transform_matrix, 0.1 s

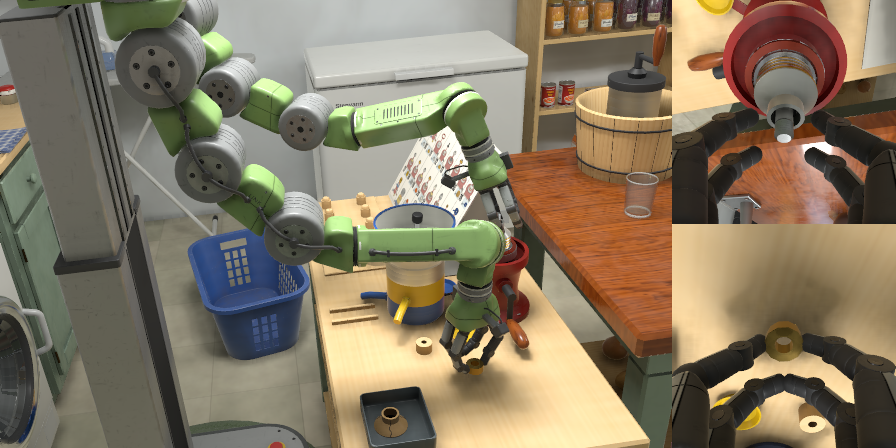R 541 -226 36, -2 7 -100, -94 -34 0, 24, tips 18 -20 146, 18 20 145, -18 5 140, -18 -5 141. L 677 -33 213, 36 -10 -93, 26 96 0, 43, tips 18 30 147, 18 -29 147, -18 -27 146, -18 27 146. Base. Camera 222 -1206 856, 8 88 -46, 99 -13 -7
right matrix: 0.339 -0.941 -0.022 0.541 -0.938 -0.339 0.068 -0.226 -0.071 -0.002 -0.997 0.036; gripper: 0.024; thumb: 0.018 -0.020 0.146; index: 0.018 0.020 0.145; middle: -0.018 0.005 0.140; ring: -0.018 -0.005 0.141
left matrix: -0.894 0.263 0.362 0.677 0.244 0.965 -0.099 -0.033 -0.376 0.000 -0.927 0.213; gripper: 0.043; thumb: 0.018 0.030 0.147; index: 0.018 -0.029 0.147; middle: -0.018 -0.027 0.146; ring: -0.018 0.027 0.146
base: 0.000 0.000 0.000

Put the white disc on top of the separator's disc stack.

right matrix: 0.339 -0.940 -0.025 0.542 -0.938 -0.340 0.067 -0.226 -0.071 0.001 -0.997 0.059; gripper: 0.009; thumb: 0.018 0.004 0.135; index: 0.018 -0.014 0.129; middle: -0.018 -0.011 0.131; ring: -0.018 0.012 0.131
left matrix: -0.894 0.263 0.363 0.677 0.244 0.965 -0.099 -0.033 -0.376 0.000 -0.927 0.213; gripper: 0.044; thumb: 0.018 0.031 0.147; index: 0.018 -0.030 0.147; middle: -0.018 -0.030 0.146; ring: -0.018 0.029 0.146
